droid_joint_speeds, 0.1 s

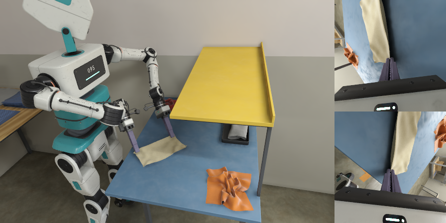R joints 69 -16 -121 97 53 -105 72, 306 4 19, 48 -38 -79, 62 -50 61, 2. L joints 57 62 -99 117 29 -33 -46, 441 175 19, 47 -39 -79, -62 49 -61, 2. Torso joints 409. Base. Camera 887 -815 841, -36 77 -52, 92 37 -9

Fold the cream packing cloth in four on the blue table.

[0.00, 0.00, 0.00, 0.00, 0.00, 0.00, 0.00, 0.83, 0.01, -0.01, -0.01, -0.01, 0.02, 0.00, -0.01, 0.82, 0.000, 0.000, 0.000, 0.00]
